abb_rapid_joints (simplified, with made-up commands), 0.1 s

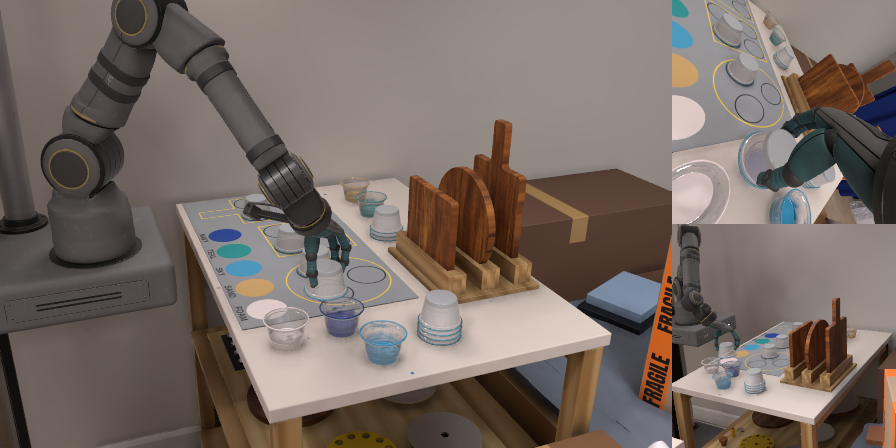R joints 27 24 -20 115 62 51 -125, 404 -193 108, 2 -4 -100, 83 56 0, 53, tips 13 6 105, 20 71 106, 5 71 105. Torso joints 539. Base. Camera 53 -1148 616, 33 86 -38, 93 -36 0
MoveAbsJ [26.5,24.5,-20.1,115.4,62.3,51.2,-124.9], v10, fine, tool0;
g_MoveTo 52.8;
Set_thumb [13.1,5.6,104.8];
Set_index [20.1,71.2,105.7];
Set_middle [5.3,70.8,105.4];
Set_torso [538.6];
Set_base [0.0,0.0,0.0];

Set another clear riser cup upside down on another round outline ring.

MoveAbsJ [19.1,22.7,-14.9,118.7,66.1,43.8,-121.1], v400, fine, tool0;
g_MoveTo 37.8;
Set_thumb [12.1,13.6,104.8];
Set_index [19.9,68.1,105.6];
Set_middle [5.3,67.3,104.7];
Set_base [0.1,0.0,0.0];
